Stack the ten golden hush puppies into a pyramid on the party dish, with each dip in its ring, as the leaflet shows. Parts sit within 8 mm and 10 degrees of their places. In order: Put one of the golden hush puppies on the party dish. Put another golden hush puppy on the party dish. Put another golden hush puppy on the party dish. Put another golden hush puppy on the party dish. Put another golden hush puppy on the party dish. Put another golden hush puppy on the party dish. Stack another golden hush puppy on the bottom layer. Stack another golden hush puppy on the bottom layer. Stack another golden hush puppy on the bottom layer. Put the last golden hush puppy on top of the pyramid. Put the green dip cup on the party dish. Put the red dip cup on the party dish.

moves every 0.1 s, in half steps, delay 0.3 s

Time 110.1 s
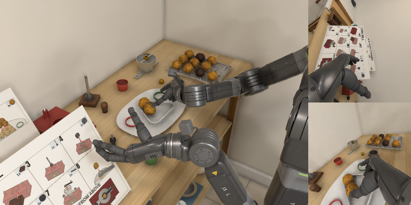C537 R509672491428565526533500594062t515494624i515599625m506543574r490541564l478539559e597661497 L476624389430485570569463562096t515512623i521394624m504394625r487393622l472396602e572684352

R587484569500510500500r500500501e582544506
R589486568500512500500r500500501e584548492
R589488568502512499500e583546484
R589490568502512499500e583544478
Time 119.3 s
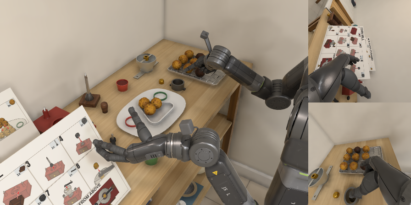C537 R545668539437565542568520570062t515494624i515599625m506543574r490540566l479539560e621676494 L476624389430485570569463562096t515512623i521394624m504394625r487393622l472396602e572684352

R547504554492538501500e488488516
R545506557494534500500
R546512559496526499500
R536514547498516501500
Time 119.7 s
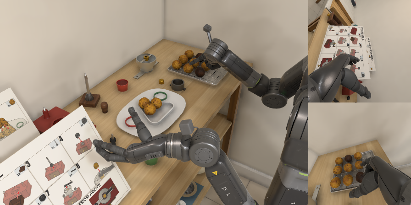C537 R554669550450568554584523549062t515494624i515599625m506543574r490540566l479539560e619674496 L476624389430485570569463562096t515512623i521394624m504394625r487393622l472396602e572684352

R522516531498508501500
R511512513
hold
hold
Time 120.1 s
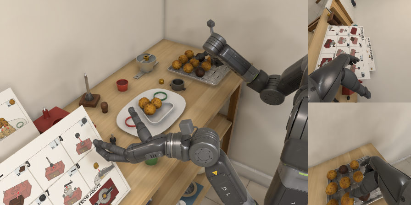C537 R562671560459569559591525534062t515494624i515599625m506543574r490540566l479539560e620673498 L476624389430485570569463562096t515512623i521394624m504394625r487393622l472396602e572684352

hold
hold
R498510501t500503500i500497500
R495524504t500508500i500492500
R495538506t500512500i500488500
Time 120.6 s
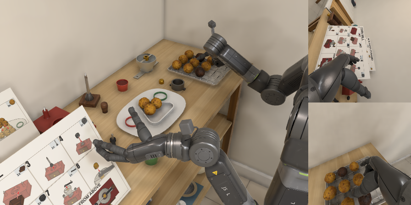C537 R563672561459570559591524534062t515494624i515599625m506543574r490540566l479539560e621673498 L476624389430485570569463562096t515512623i521394624m504394625r487393622l472396602e572684352

R494542508t500511500i500489500
R495536506t500511500i500489500e511504496
R497524505t500511500i500489500
Rt500510500i500489500
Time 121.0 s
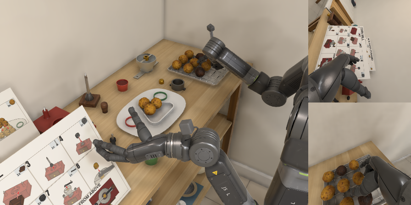C537 R562679562459570559591524534045t515505625i515587625m506543574r490540566l479539560e621675496 L476624389430485570569463562096t515512623i521394624m504394625r487393622l472396602e572684352

R500504500t500509500i500488500
Rt500509500i500489500
Rt500501500i500498500
Rt500502499i501495499r500500499
